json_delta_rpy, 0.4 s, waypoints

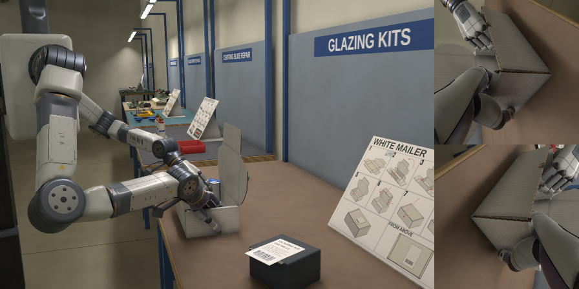R 447 -290 20, 54 -26 -80, 33 94 -8, 5, tips 16 36 123, 20 55 124, 4 56 124, -12 56 122, -27 56 109. L 512 -67 38, 56 -17 -81, 25 97 -3, 20, tips 14 -33 122, 20 -68 125, 4 -67 125, -12 -66 121, -28 -65 109. Base. Camera -101 -1285 480, 48 86 -18, 87 -49 -3

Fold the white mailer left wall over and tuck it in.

{"right": {"position": {"x": 0.3, "y": -1.0, "z": -5.1}, "rotation": {"roll": -0.2, "pitch": 0.4, "yaw": 0.0}, "grip": 0.00, "thumb": {"thumb_x": 1.0, "thumb_y": 17.0, "thumb_z": -6.0}, "index": {"index_x": 0.2, "index_y": -5.3, "index_z": -2.1}, "middle": {"middle_x": 0.1, "middle_y": -1.2, "middle_z": -0.4}, "ring": {"ring_x": -0.3, "ring_y": -1.1, "ring_z": -0.2}, "little": {"little_x": -0.1, "little_y": 0.3, "little_z": 0.0}}, "left": {"position": {"x": 18.3, "y": -3.0, "z": -9.0}, "rotation": {"roll": -4.2, "pitch": 1.2, "yaw": -0.9}, "thumb": {"thumb_x": 0.2, "thumb_y": -0.3, "thumb_z": -0.1}, "index": {"index_x": 0.1, "index_y": 1.6, "index_z": -0.2}, "middle": {"middle_x": 0.1, "middle_y": 0.8, "middle_z": -0.1}, "ring": {"ring_x": 0.1, "ring_y": 0.6, "ring_z": 0.0}, "little": {"little_x": 0.1, "little_y": 0.4, "little_z": 0.0}}}
